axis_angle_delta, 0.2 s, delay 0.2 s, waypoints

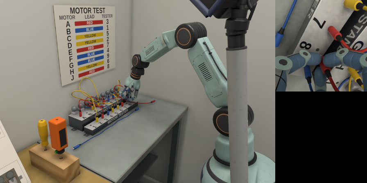R 559 -130 66, 31 3 -95, 95 1 32, 7, tips 0 -9 142, 12 5 133, -12 6 133. Base. Camera -106 853 587, 48 -79 -37, -85 -53 3

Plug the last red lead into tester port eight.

position: 0.0 0.0 -1.0; rotation: -0.41 -0.89 -0.19 0.2; gripper: 0.0; thumb: 0.0 0.5 -0.2; index: -1.2 -0.4 -0.8; middle: 1.2 -0.6 -1.1
base: 0.0 0.0 0.0
